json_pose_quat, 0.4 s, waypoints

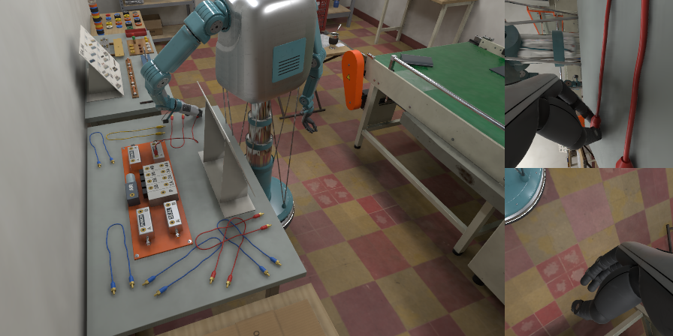R -21 -416 604, -68 -22 -70, 73 -11 -67, 25, tips 15 27 124, 21 67 125, 4 67 126. L 260 208 812, 39 -60 -70, 78 62 -10, 1, tips 12 -35 124, 16 -58 126, 7 -44 66. Base. Camera -1089 941 1795, 58 -47 -67, -63 -78 2
{"right": {"position": [-0.021, -0.416, 0.604], "rotation": [0.172, -0.659, -0.645, 0.347], "gripper": 0.025, "thumb": [0.015, 0.027, 0.124], "index": [0.021, 0.067, 0.125], "middle": [0.004, 0.067, 0.126]}, "left": {"position": [0.260, 0.208, 0.812], "rotation": [0.326, 0.381, 0.840, -0.209], "gripper": 0.001, "thumb": [0.012, -0.035, 0.124], "index": [0.016, -0.058, 0.126], "middle": [0.007, -0.044, 0.066]}, "base": [0.000, 0.000, 0.000]}

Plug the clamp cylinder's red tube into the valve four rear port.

{"right": {"middle": [0.004, 0.067, 0.125]}, "left": {"position": [0.261, 0.209, 0.836], "rotation": [0.324, 0.382, 0.840, -0.207], "gripper": 0.000, "thumb": [0.015, -0.045, 0.121], "index": [0.017, -0.047, 0.123], "middle": [0.007, -0.045, 0.063]}}
